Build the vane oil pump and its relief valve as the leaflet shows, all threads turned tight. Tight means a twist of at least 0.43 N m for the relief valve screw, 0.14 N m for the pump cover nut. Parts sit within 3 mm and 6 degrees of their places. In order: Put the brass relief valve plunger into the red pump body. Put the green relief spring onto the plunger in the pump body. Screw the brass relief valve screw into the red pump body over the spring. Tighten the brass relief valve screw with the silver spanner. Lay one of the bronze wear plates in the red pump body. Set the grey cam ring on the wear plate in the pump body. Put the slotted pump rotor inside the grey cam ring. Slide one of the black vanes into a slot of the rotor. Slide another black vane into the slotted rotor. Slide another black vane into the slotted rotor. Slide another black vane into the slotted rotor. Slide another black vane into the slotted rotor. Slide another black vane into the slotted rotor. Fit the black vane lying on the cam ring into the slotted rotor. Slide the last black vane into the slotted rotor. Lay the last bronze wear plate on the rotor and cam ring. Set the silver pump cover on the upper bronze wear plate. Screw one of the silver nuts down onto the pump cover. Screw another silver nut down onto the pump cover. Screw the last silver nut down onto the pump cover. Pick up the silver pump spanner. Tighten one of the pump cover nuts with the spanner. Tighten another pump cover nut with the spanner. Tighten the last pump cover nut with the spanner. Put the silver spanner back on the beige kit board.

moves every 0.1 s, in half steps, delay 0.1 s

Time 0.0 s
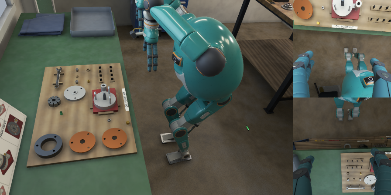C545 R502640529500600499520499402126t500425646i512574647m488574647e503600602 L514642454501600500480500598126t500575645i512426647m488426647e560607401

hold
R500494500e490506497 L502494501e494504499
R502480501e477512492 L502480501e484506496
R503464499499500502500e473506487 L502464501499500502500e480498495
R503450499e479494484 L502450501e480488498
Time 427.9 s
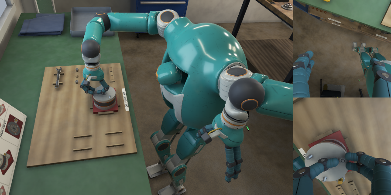C545 R455685440500600499400500498013t500484630i512514630m488514631e456634515 L560641337500600500457500590126t500575645i512426647m488426647e634595335

R500498502500392500500
R498498500498390500500
R498500500498388500500e501490504
R498502500500392500500
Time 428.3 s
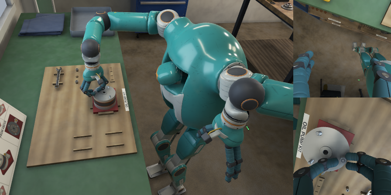C545 R455685440500600499433499426013t500484630i512515630m488514631e456633515 L560641337500600500457500590126t500575645i512426647m488426647e634595335

R498500500500392502500
R500500502500390500500
R498500502500390500500
R498500500500392500500
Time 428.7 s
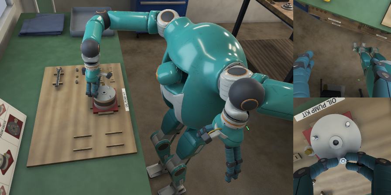C545 R455685441500600499506499400013t500484630i512515630m488514631e456632515 L560641337500600500457500590126t500575645i512426647m488426647e634595335

R498500498498390500500
R500500498498390500500e500490500
R500500500500392502500
R498498498500390502500
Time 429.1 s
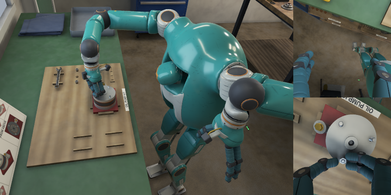C545 R454685441500600499576499435013t500484630i512515630m488514631e456631515 L560641337500600500457500590126t500575645i512426647m488426647e634595335

R500500498500390500500
R500500498500390500500
R500500498498392500500
R500500498498392500500
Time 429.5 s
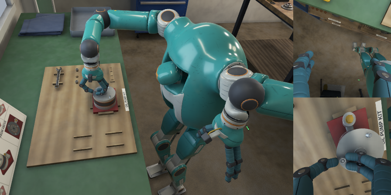C545 R454685440500600499599500510013t500484630i512515630m488514631e456631515 L560641337500600500457500590126t500575645i512426647m488426647e634595335

R500500500500392502500
R500500500500390502500e498492498
R502502498500390500500
R502502500500414500500
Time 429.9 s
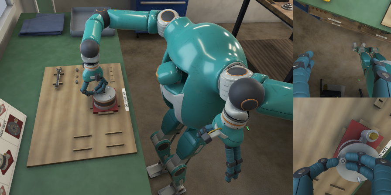C545 R454685440500600500562500579013t500484630i512515630m488514631e456630514 L560641337500600500457500590126t500575645i512426647m488426647e634595335

R500500500498458500500
hold
R500500500500498500500
hold
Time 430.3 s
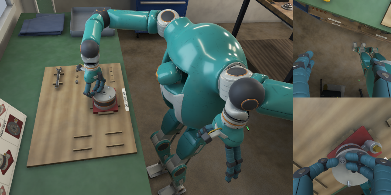C545 R454685440500600499546501589013t500484630i512515630m488514631e456630515 L560641337500600500457500590126t500575645i512426647m488426647e634595335

hold
Rt500505500i500495500m500495500
hold
Rt500505500m500495500
Rt500499499i500495500m500495499
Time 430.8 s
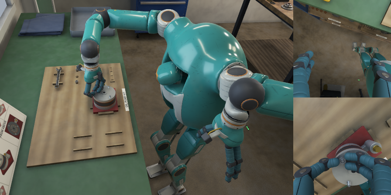C545 R454685440500600499545501589006t500487630i512511630m488511631e456630515 L560641337500600500457500590126t500575645i512426647m488426647e634595335

Ri500495500m500495500
Ri500495500m500495500
Rt500501500i500500499m500500499
Rt500504498i500499498m500499498
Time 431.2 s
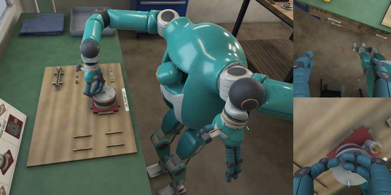C545 R455685440500600499546501589004t500486629i512507631m488507631e456630515 L560641337500600500457500590126t500575645i512426647m488426647e634595335

Rt500507497i500498497m500497497
Ri500497498
R500500500500524500500i500496499m500495498
R498500498500568500500
R498500498500598500500i500495498
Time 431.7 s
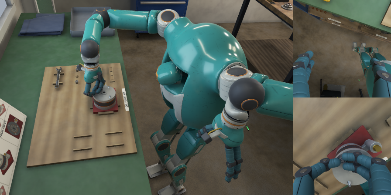C545 R454685440500600499557501582002t500488629i512508630m488508631e456630515 L560641337500600500457500590126t500575645i512426647m488426647e634595335

R498500500500608500500t500505498m500494497
R498500500502610500500t500505497i500494497m500493496e500496500
R498500500502610500500
R498500502500610500500t500506497
